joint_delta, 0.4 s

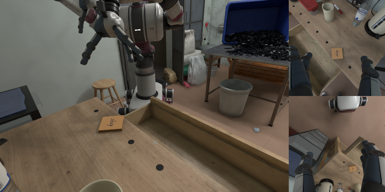R joints 153 35 66 101 131 92 148, 487 -163 1157, 0 0 -100, 0 100 0, 126, tips 0 -75 145, 23 74 147, 0 74 147, -23 74 147. L joints 127 -7 56 42 -73 -59 137, 816 -14 1095, 62 -1 -78, -2 -100 0, 126, tips 0 76 145, 23 -100 131, 0 -74 147, -23 -100 131. Torso joints 157. Camera 1302 159 1219, -88 -13 -47, -10 99 -8

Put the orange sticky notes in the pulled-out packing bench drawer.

R512498487505504489496500 L518496464514532520505500t500500500i500497497r500497497 T496
